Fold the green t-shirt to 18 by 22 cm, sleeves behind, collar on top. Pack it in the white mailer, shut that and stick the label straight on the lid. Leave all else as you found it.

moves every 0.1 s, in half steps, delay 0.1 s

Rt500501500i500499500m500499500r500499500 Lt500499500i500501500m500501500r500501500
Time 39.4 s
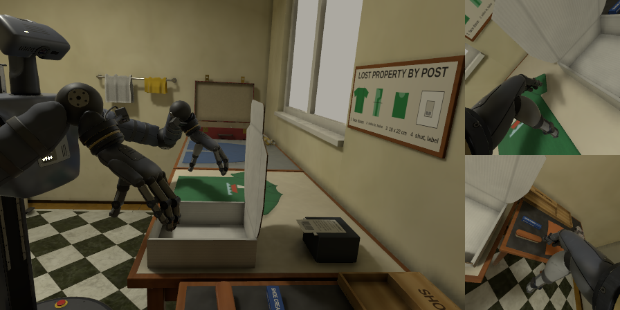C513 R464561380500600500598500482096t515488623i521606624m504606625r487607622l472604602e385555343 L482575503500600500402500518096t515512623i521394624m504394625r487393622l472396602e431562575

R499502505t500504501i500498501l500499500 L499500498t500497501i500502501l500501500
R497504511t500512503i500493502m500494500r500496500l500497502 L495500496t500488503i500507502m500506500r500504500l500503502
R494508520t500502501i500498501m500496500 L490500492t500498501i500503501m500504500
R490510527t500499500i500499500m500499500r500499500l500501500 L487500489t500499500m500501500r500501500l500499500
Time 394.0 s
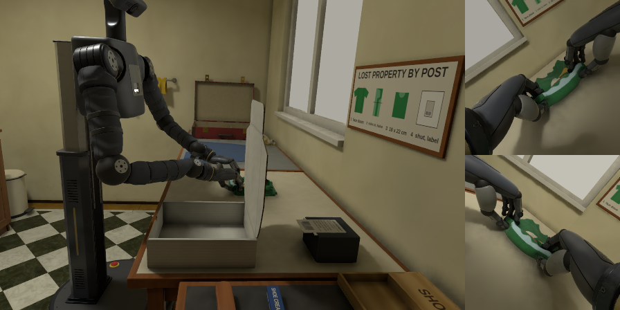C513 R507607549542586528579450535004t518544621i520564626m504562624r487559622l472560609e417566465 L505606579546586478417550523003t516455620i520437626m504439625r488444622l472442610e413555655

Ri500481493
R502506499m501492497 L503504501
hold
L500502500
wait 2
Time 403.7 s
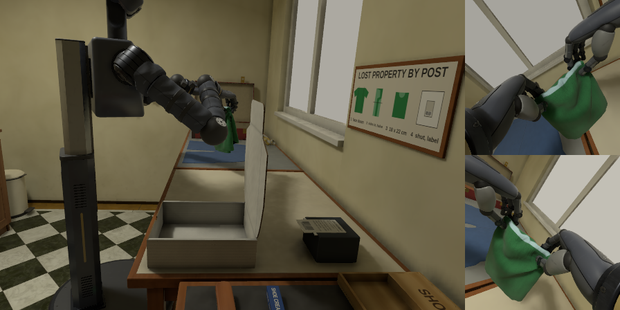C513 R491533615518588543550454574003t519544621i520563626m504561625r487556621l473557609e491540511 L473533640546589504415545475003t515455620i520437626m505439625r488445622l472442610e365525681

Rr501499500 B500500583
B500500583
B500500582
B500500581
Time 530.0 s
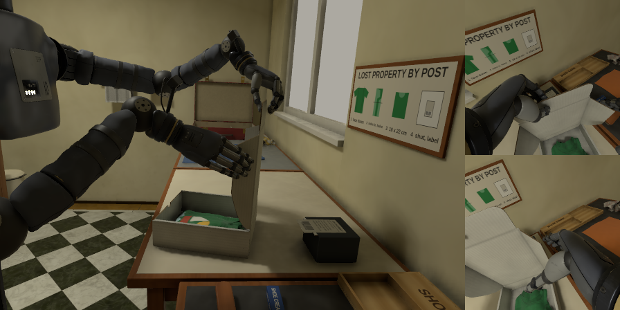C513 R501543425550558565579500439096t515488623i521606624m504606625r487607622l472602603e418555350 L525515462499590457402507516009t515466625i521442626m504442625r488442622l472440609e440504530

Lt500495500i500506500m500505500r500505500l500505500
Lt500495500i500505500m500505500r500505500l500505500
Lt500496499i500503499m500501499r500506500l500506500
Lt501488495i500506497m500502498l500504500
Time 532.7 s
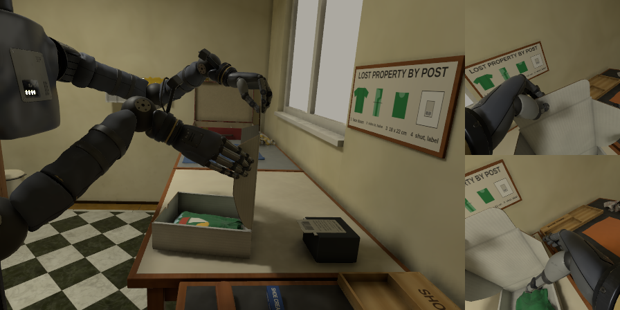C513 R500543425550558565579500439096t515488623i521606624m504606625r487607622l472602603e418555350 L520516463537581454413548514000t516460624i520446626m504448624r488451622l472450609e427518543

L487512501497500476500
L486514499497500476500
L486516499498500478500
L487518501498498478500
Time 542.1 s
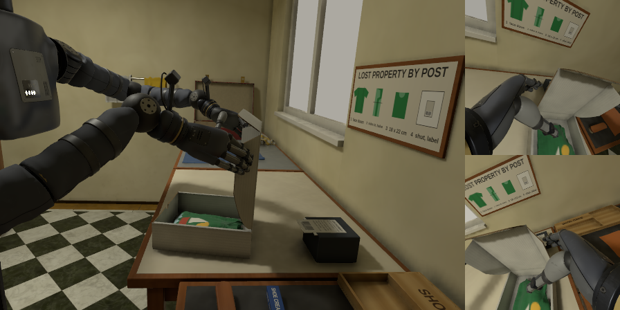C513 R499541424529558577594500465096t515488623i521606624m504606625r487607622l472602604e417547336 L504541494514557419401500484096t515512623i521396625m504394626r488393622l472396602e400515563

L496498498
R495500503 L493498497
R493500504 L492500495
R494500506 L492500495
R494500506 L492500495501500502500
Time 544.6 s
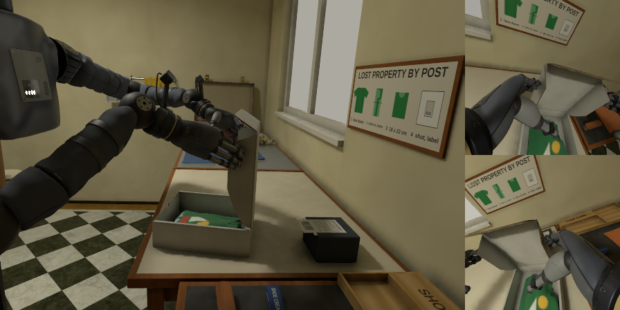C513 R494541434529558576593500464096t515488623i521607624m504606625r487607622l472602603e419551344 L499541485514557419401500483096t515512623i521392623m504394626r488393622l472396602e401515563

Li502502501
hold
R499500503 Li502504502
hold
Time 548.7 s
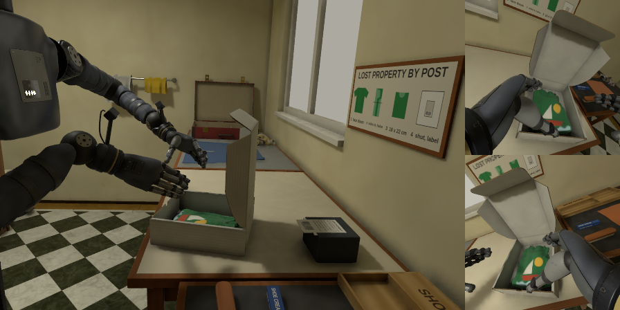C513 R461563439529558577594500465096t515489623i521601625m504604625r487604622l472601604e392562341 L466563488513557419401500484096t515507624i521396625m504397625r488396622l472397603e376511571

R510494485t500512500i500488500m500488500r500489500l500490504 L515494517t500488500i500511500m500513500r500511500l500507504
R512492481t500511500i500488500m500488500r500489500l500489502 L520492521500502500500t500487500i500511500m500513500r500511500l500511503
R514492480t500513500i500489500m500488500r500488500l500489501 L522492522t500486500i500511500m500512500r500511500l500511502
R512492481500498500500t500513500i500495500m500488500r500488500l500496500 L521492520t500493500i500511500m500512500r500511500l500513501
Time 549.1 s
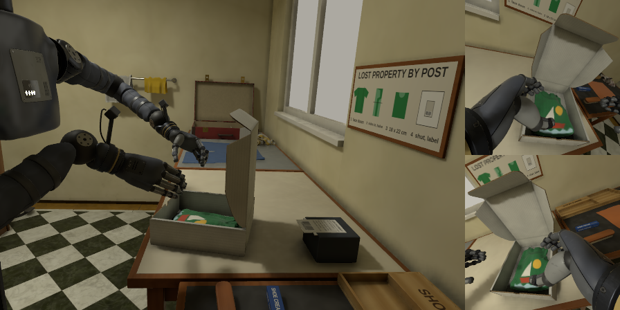C513 R462561436529558577594500465068t515504624i521585625m504589625r487590622l472588609e393561339 L469562491513557419401499484065t515491624i521411626m504412625r488410622l472409608e378508571

R511492484t500504500i500497500m500495500r500495500l500496500 L518494517500502500500t500496500i500510500m500505500r500511500l500505500
R511492484t500503500m500496500r500495500e511484479 L519492519502502499500t500498500i500505500m500505500r500505500l500505500
R513492483t500499500m500499500 L522492522t500501500i500501500m500501500r500504500
R516492481500498500500t500506500i500497500m500498500r500498500 L524492521500504500500t500493499i500503499m500503500e502508499
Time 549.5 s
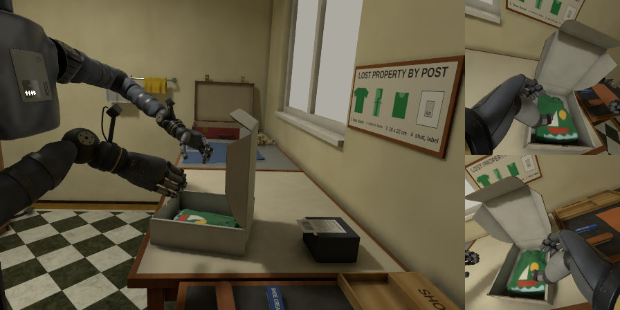C513 R465559432528558577594500466049t515514624i521578625m504579626r487579622l472580610e395557334 L474560496512558419401500485045t515483624i521423626m504423625r488423622l473421609e382503572

R518492480t500502500i500499500 L526490519t500497500m500501500e505512497
R522490478499498498500t500507499i500496499m500497499 L529488520500504500500t501489498i500507499m500503499e510510497
R524486478t500499500i500501500m500499500 L530486519502504499500t500502500i500500501m500501500
R526486477498496501500t500499500m500501500 L533484520501504497500i500498501
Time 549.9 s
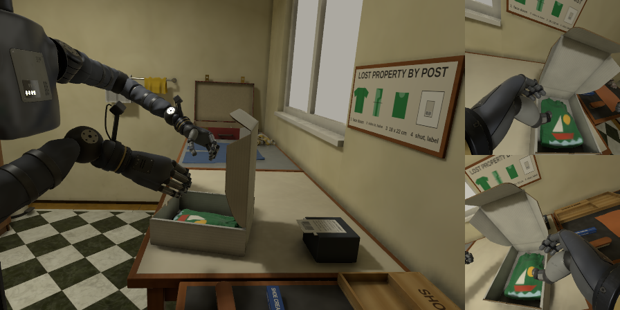C513 R470557427527558577594499467042t515519624i521575625m504576625r487578622l472579610e397553329 L480558500510558419401500488034t516476623i521428625m504425625r488424622l473422609e384506571

R525486480m500501500 L532486518500506500500m500499501
R525488480500496500500 L533488515500506500500
R528488481499496498500 L533486515502506499500
R527486483499496498500 L533486513502506499500
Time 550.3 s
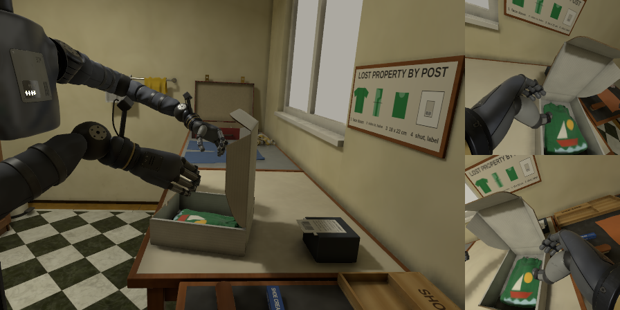C513 R475555423525558577595500469045t515517624i521577625m504577625r487578622l472579610e400549326 L486555504507558419400501492041t515481624i521425626m504425625r488424622l473422609e387508570

R528486485498494501500 L533486513502504499500
R528486485498494501500 L532486511502506499500
R529486487 L533486508503506501500
R529486490500496500500 L534486505503506501500
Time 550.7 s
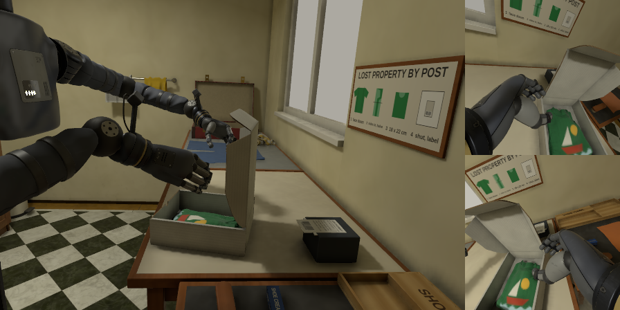C513 R481552420522559578596499473045t515517624i521577625m504577625r487578622l472579610e404544323 L493552507504559419400501496041t515481624i521425626m504425626r488424622l473422609e392510568

R529486490497492499500e523472488 L533486504502506499500
R530486491497492499500e524470490 L533486504502506499500
R531486493498492501500 L534484503502508499500
R532484495498490501500 L534482498503508501500
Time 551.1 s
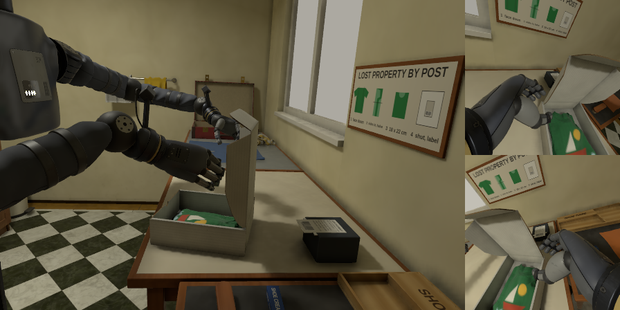C513 R487549418519560578597499478045t515517624i521577625m504577625r487578622l472579610e409538321 L500549508500560420400501501041t515481624i521425626m504425626r488424622l473422609e399512565

R536484494497486499500 L535482495504508500500
R538482493497484499500 L534482494504510500500
R539482495498482501500 L534482491504510500500
R540482497498480501500 L535482488506510499500
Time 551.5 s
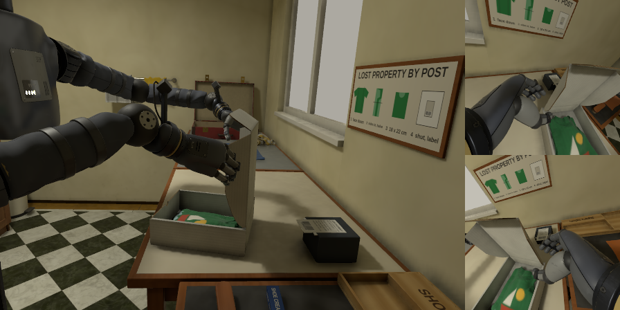C513 R495546417511561578599499488045t515517624i521577625m504577625r487578622l472579610e415532320 L507545507494562422400501508041t515481624i521425626m504425626r488424622l473422609e408513560

R540484497497480499500 L532486488506512499500
R539488500497482499500 L531488486504512500500
R537490503497482499500 L530490484504512500500
R535494507497484499500 L526494482504512500500
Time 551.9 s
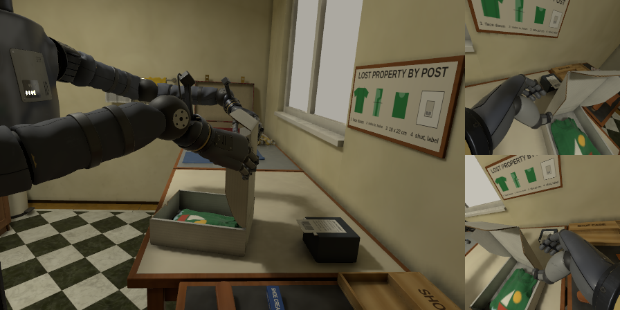C513 R504542416498563578600499504045t515517624i521577625m504577625r487578622l472579610e424525323 L515542504487565425402501518041t515481624i521425626m504425626r488424622l473422609e420512552

R534496514500484500500 L524496478502514499500
R532496523500484500500 L525496476502514499500
R529496525497486499500 L524496474502514499500
R524498525497488499500 L518498473502514499500
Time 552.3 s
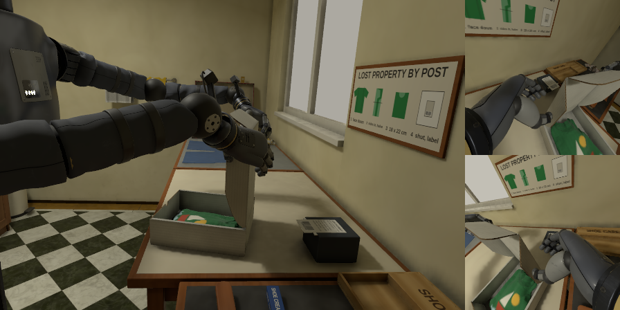C513 R510541419489563577599499515045t515517624i521577625m504577625r487578622l472579610e430524328 L520541500481567428404501527041t515481624i521425626m504425626r488424622l473422609e427511545

R520498521499492498500 L514498477500510500500
R515498517500494500500 L509498483500508500500
R508498509 L505498490
hold
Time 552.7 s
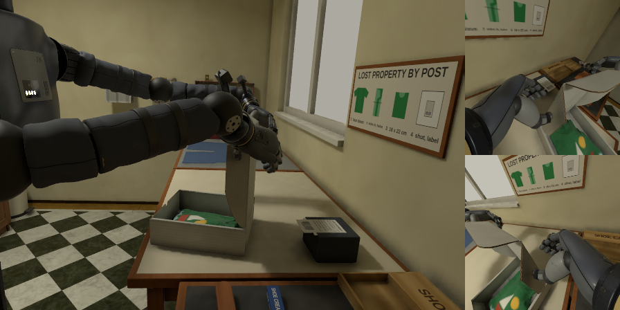C513 R515541424484564575597499522045t515517624i521577625m504577625r487578622l472579610e435524335 L523541495475567430406501535041t515481624i521425626m504425626r488424622l473422609e434510537

R500500500499500498500
hold
hold
R498500501500498500500 L499500498500502500500
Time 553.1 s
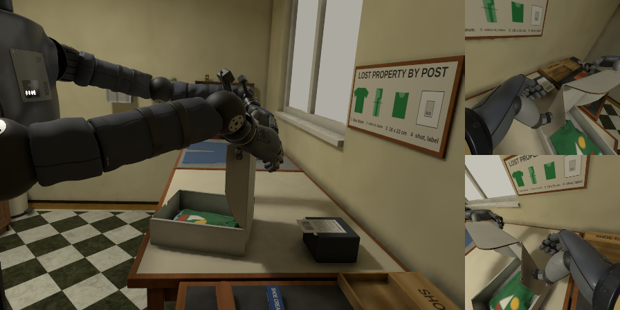C513 R515541424483564575597499523045t515517624i521577625m504577625r487578622l472579610e436524335 L523541494474567430407501536041t515481624i521425626m504425626r488424622l473422609e435510537

R499500503500496500500 L498500497500506500500
R499502505500494500500 L499500494500508500500
R497500507500492500500 L498500492501512502500
R495500508500490500500 L496500489501512502500
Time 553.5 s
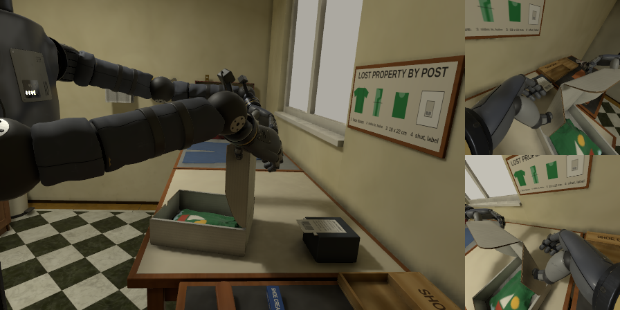C513 R515541425481564574597499526045t515517624i521577625m504577625r487578622l472579610e436525336 L523541494472567431408501539041t515481624i521425626m504425626r488424622l473422609e436509535

R495500510500492500500 L492500486500508500500
R493500511e505494501 L490502487500506500500
R491500512 L489500490
R491498512499500498500 L489498490499500498500e491500520
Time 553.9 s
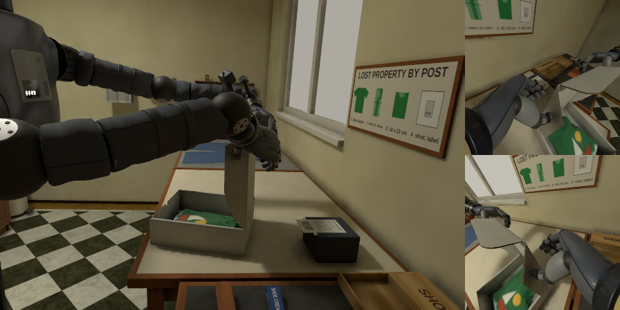C513 R513541427477565573595499531045t515516624i521577625m504577625r487578622l472579610e437524337 L521541491467567434411501546041t515481624i521425626m504425626r488424622l473422609e438509532

R491500512 L488500488
R491500512 L490500487
R489500513 L492500486501500497500
R489500513501500497500 L492500486
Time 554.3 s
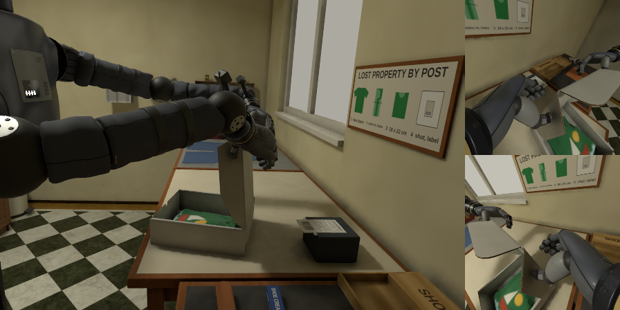C513 R512541429478565573595498531046t514516624i521577625m504577625r487578622l472579610e437524337 L519541489467567433411501545042t514482624i521425626m504425626r488424622l473422609e436509536

R490500515500500496500t502501500 L490500487499500498500
R491502512500500496500t503501500 L488500488498500497500t502499501
R489500513500500496500 L488502488499500494500t503499501
R489502513500500496500 L488502491499500494500
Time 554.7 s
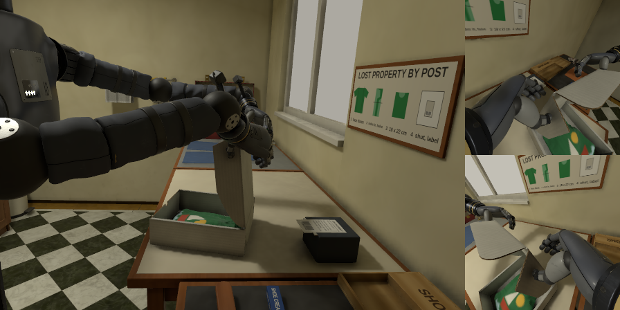C513 R510541432479566572595496531047t513515624i521577625m504577625r487578622l472579610e437525337 L517541486469568433411504546043t513483624i521425626m504425626r488424622l473422609e433511539

R487502513499500494500 L488502491499500494500t503498500
R486502511500500493500t504503501 L486502492499500494500t504497500
R486502508500502493500t504504501 L485502495499498494500
R485502507499502491500 L486504497498498492500
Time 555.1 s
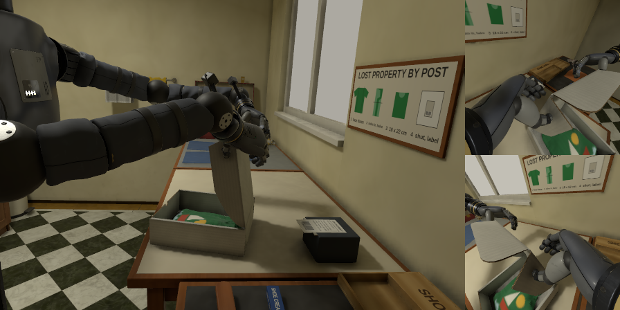C513 R507542434482567572595492532047t513514624i521577625m504577625r487578622l472579610e436525337 L515541485472569433411508546043t514483625i521425626m504425626r488424622l473422609e430513542

R483504506499500491500t505504500 L485504498499500491500
R483506506498500492500t505504500 L485504498499500491500t504496500
R484506505499502491500 L483504499498500492500
R484504505499502491500t504504499 L483504499498500492500t504496499
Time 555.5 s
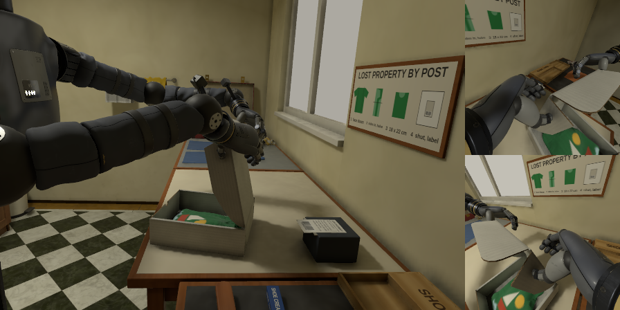C513 R504542435487569571594486531046t515516625i521577625m504577625r487578622l472579610e434527334 L512542485477570433412515545043t514482625i521425626m504425626r488424622l473422609e425515547

R484504505499500491500 L485506498498500492500
R484504508499500491500 L485506498497500490500
R483506506499500491500 L483506499498500489500t504498500
R484506505499500491500 L484506500499498491500t504499500
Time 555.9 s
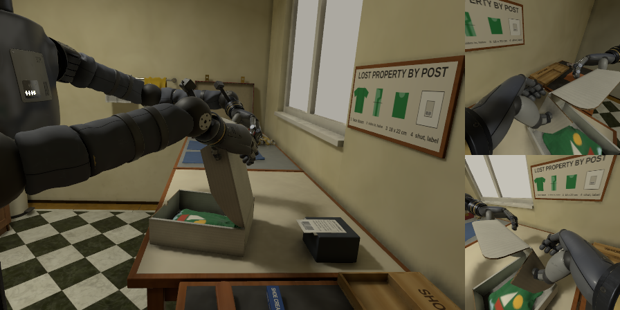C513 R501543435491571570593481532045t515517624i521577625m504577625r487578622l472579610e432527333 L509543486481570432413520545041t515480624i521425626m504425626r488424622l473422609e421517549

R484506505499502491500 L486506499498500492500
R487506506500502493500t503501500 L487506498498500492500
R489506504500500493500t503501501 L487506498499500494500
R490506503 L490506499500500496500t503499501
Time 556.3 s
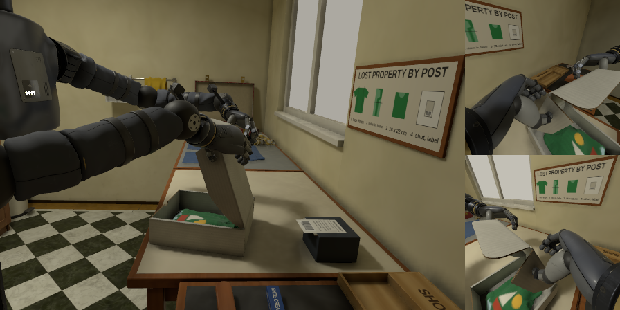C513 R498544436495572570592475532044t515518624i521577625m504577625r487578622l472579610e430529331 L506544486485571431415526545041t515481624i521425626m504425626r488424622l473422609e417519552

R493506504500502496500 L492506498498500497500
hold
R499504503t502502500 L498502497499500498500
R499504503500500500500
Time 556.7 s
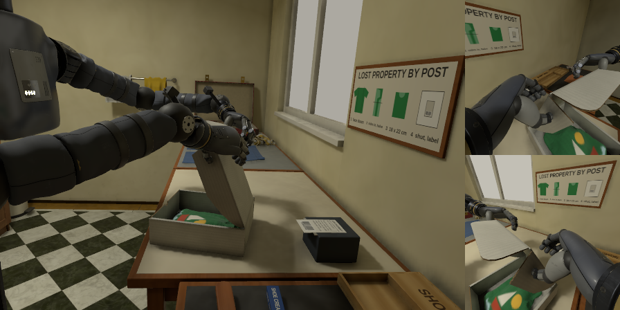C513 R497545436498572569591472532046t516516625i521577625m504577625r487578622l472579610e429530331 L504545487487571431415529545042t516482625i521425626m504425626r488424622l473422609e415520553

hold
hold
R499504503 L498504497
R495504503500500496500t501502500 L493504497499498498500t502498500
R489506504499500494500 L489506497499498494500
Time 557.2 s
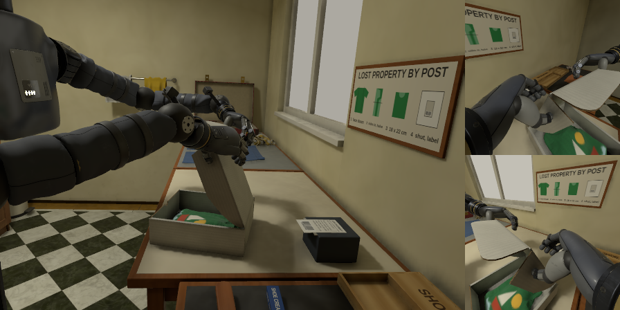C513 R496545436498572569590472532046t516516625i521577625m504577625r487578622l472579610e429530331 L504545487488571431416530545042t516482625i521425626m504425626r488424622l473422609e415520553

R484510505499502491500 L484508500498500489500
R481512504500502488500 L479512501497500488500
R477514505498500485500 L478514499496500486500
R476514507498500485500t501502499 L477516500498500485500
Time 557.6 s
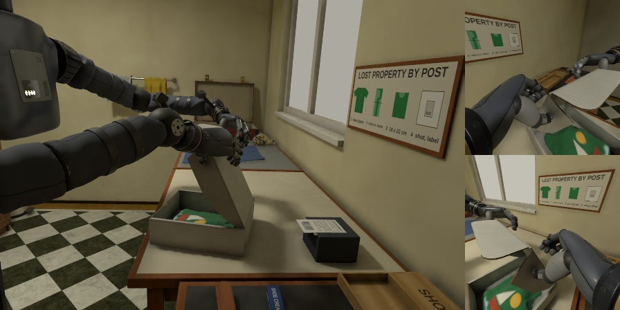C513 R493547437503573569588465532045t515517625i521577625m504577625r487578622l472579610e426533330 L500546487494571430418537544042t515482625i521425626m504425626r488424622l473422609e410522555

R476516507498502485500e478522499 L477516500498500485500e469510511
R478518506498502485500e477524500 L477518500496500486500
R478518506498500485500t502501500 L477518500496500486500
R478516506498500485500 L477518500498500485500
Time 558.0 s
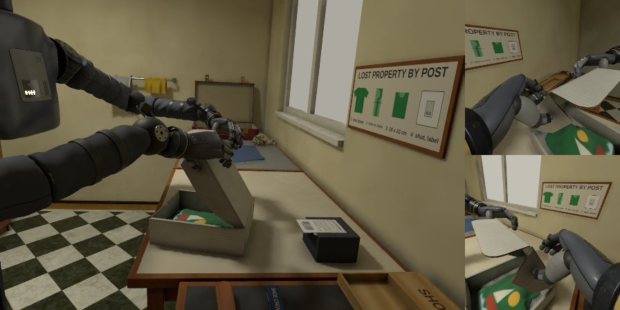C513 R488550437512573567584456533045t515517624i521577625m504577625r487578622l472579610e421537329 L496550488501570428423546544042t515482625i521425626m504425626r488424622l473422609e404524558

R478518506498500485500 L477518500498500485500
R478518506498500485500t502501501 L478518499496500486500
R478518506498500485500 L478520499496500486500t502498500
R478520506498500485500 L478520499498500485500t502498499
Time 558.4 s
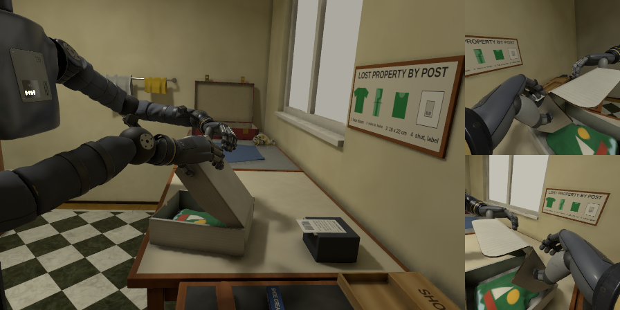C513 R483553438521573565578447534045t514516624i521577625m504577625r487578622l472579610e414544330 L490553488510568427429556543042t515482625i521425626m504425626r488424622l473422609e396530559

R480522505500502484500 L479520501498500485500
R483522506500502484500t503501500 L481520500495500484500
R483522506498500485500 L481522500495500484500t502497500
R483520506498500485500 L481520500496500486500
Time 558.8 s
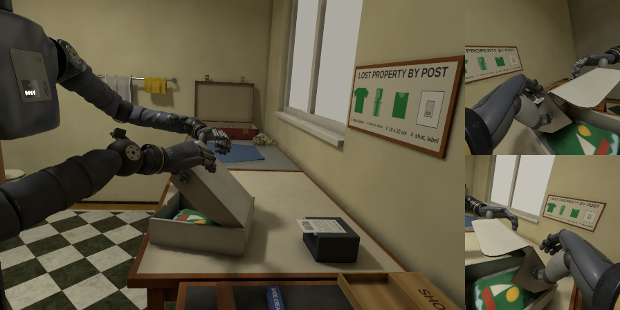C513 R479557439528571564572440535046t515516624i521577625m504577625r487578622l472579610e408549331 L487557489517565426435564542042t515482624i521425626m504425626r488424622l473422609e391533558

R484520505499502487500 L486518499497500488500e476530487
R488516503499502491500 L487516498498500489500e481530484
R490512503499500494500 L490514499499500494500e485526486
R495508503500500496500 L496508498500500496500e491518489
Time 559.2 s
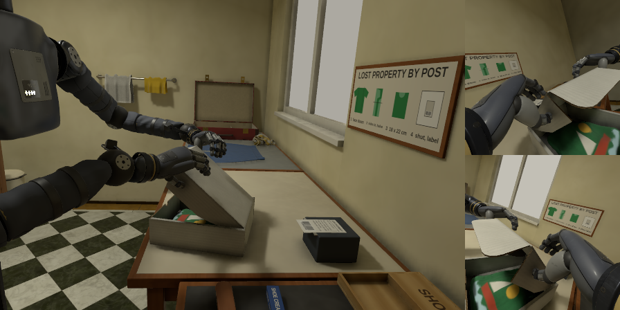C513 R476560439534570563567435536045t515516624i521577625m504577625r487578622l472579610e402554333 L484560489522562425441570541041t514481624i521425626m504425626r488424622l473422609e385540555

L499504498
Rt503501500
Lt503498501
hold
R499504503t504501500 L498504497
R497506502501500497500 L496506498499500498500t504499500
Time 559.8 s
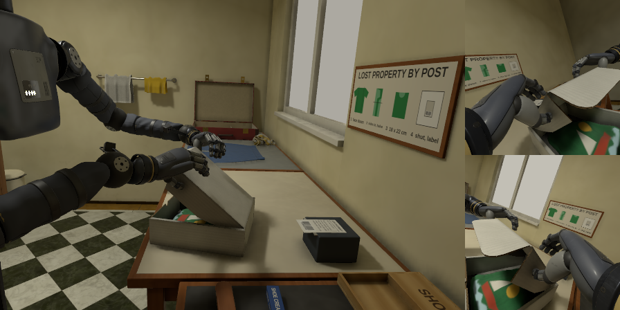C513 R476560440535569563566434536046t514516624i521577625m504577625r487578622l472579610e401554333 L484561490523562425442571541041t514481625i521425626m504425626r488424622l473422609e385541555

R495510503500500493500t504502501 L493510497497500495500
R490514503499500491500 L490514499498500492500
R489518504498500489500 L487518498498500489500
R489520504499502487500t504503500 L487520498497500488500
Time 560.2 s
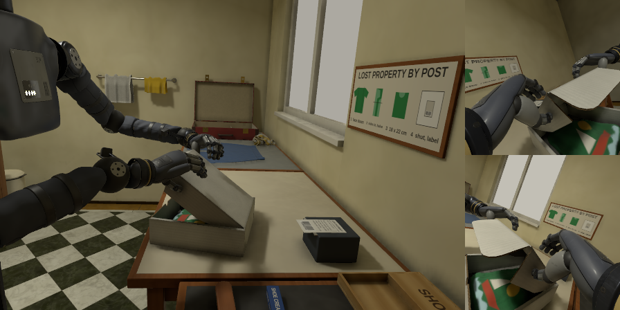C513 R474563440538568563562431537046t515516625i521577625m504577625r487578622l472579610e398556334 L482563490526561425445573541042t515482625i521425626m504425626r488424622l473422609e383543553

R488522503499502487500 L486522499496500486500e479534473
R488522503499500487500 L486522499496498486500e478538467
R487524506499500487500 L487524498497498488500e481532469
R489524504499500487500t502502499 L487524498497500488500
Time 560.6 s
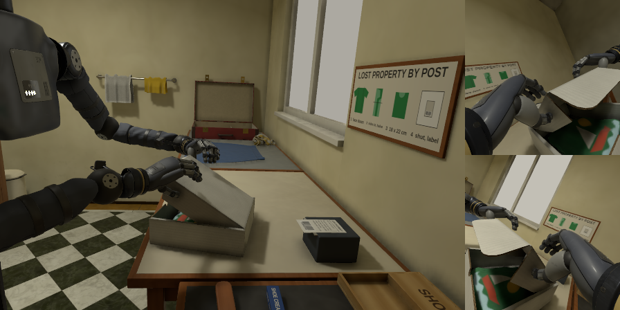C513 R472566440545565562555426538045t516516625i521577625m504577625r487578622l472579610e391560336 L479567490532556424453579539042t515482625i521425626m504425626r488424622l473422609e379549549

R489524504499500487500 L487524498497500488500
R489524504499502487500 L487524498497500488500
R490522503499502487500 L489524497497500488500
R492520502498500489500 L492522498497502488500
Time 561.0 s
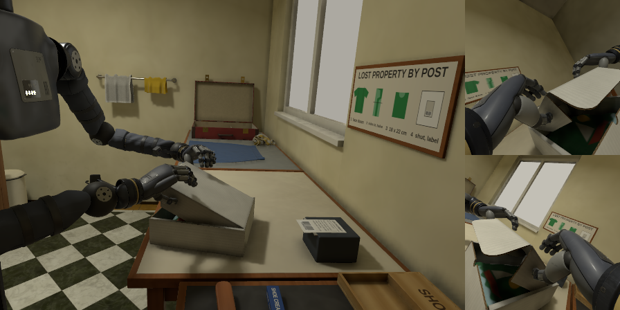C513 R469571441551561561548421539045t515517624i521577625m504577625r487578622l472579610e383563341 L477571490538552423461584538042t515482625i521425626m504425626r488424622l473422609e376554544

R495518503499500491500 L493518497498502492500
R497514502500500493500t503502501 L496512498499500494500
R497508502 L496508498
R499504503 Le498510489
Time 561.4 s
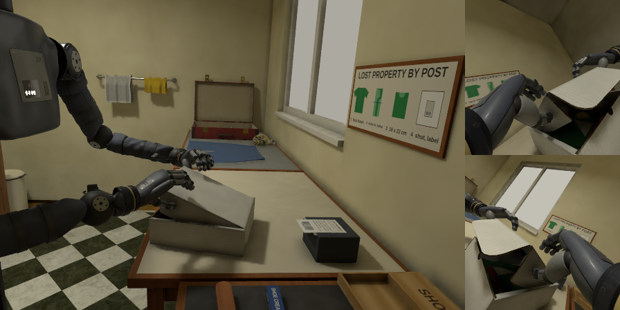C513 R468574441555558560543419540045t515517624i521577625m504577625r487578622l472579610e379565344 L476574491540549423466587537042t515482625i521425626m504425626r488424622l473422609e375557540

Lt503498499
Rt503501500
hold
Lt503497500
hold
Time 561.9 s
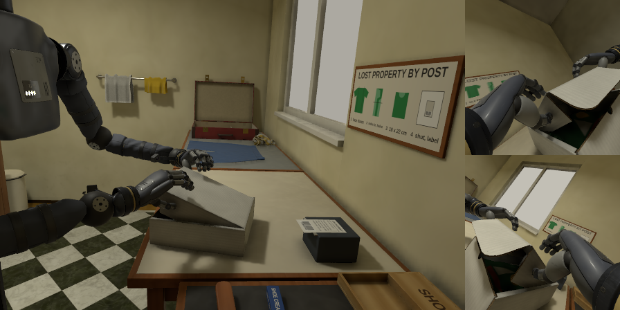C513 R468574441555558560543419540045t515517625i521577625m504577625r487578622l472579610e378566344 L476575491541549423466587537042t515482624i521425626m504425626r488424622l473422609e375558539

hold
L501500497500502500500
L501500497503502498500
L500498500508502498500
Rt503500500 L500496500511504498500
L503496501513506499500
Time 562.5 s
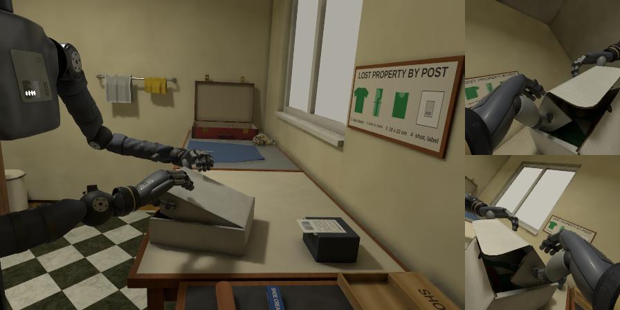C513 R468574441555558560543419539045t515517624i521577625m504577625r487578622l472579610e378566344 L476574491540552424468585541042t515482624i521425626m504425626r488424622l473422609e375557541

L503496501515506498500
L501496502515506498500t503496501
L501496502515506498500
L501496502517506497500t502496500
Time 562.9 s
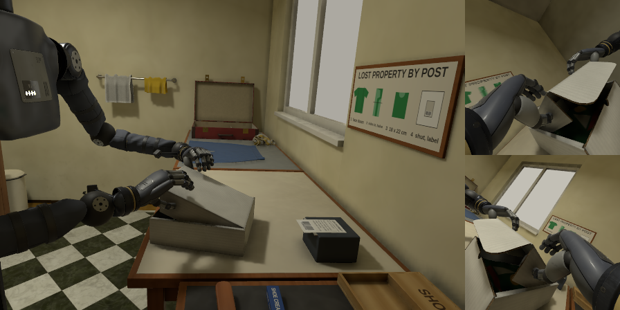C513 R468574441555558560543419539045t515517624i521577625m504577625r487578622l472579610e378566344 L476574491537560429471580552042t516482625i521425626m504425626r488424622l473422609e378553544

Rt502499500 L502494503517504497500
R503502501498500501500 L504494502515504498500
R502500499496500500500 L503496501515506498500
R502498499491498501500 L501496502514506496500t501497500e510480517
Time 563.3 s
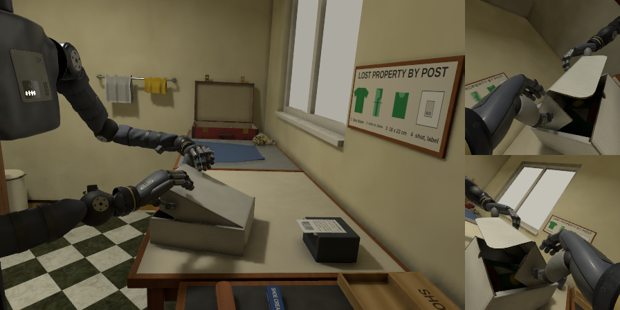C513 R468574441555559560543419540046t516516624i521577625m504577625r487578622l472579610e379565343 L477573492536567435475574563041t516481625i521425626m504425626r488424622l473422609e380550548

R501498497487494501500 L501496502514504496500t500498500
R501496495483494503500 L502496499513504499500
R501496495483494503500t499500500 L502496499513504499500
R502494496486494504500t498500500 L502496503512504497500t499502500
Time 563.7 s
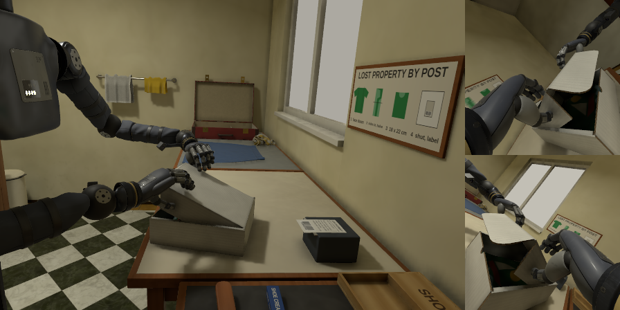C513 R468574440552566555542425550046t517516624i521577625m504577625r487578622l472579610e388560336 L477573493535573441479567571039t517479625i521425626m504425626r488424622l473422609e381546551

R502496496488496503500 L502496503511504498500
R501496497489498502500 L501496502506504499500t499502500
R499498498494498501500 L500498500504502500500
R499500498496498500500
